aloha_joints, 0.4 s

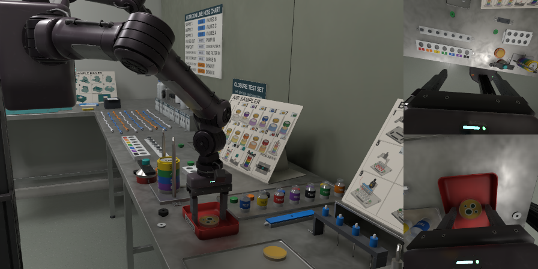R joints 89 65 -123 99 -57 -5 37, 417 -361 23, 0 0 -100, -100 8 0, 68. L joints -22 138 34 113 -72 41 143, 435 270 366, 0 0 -100, 0 -100 0, 110. Torso joints 837. Base. Camera 22 -1150 454, 42 88 -23, 90 -43 1
[-0.381, 2.411, 0.600, 1.970, -1.260, 0.711, 2.504, 1.00, 1.560, 1.135, -2.142, 1.727, -0.993, -0.094, 0.647, 0.62, 0.837, 0.000, 0.000, 0.000]

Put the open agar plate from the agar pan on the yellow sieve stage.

[-0.382, 2.412, 0.600, 1.970, -1.260, 0.712, 2.504, 1.00, 1.666, 1.222, -2.092, 1.726, -1.135, -0.035, 0.568, 0.66, 0.837, 0.000, 0.000, 0.000]
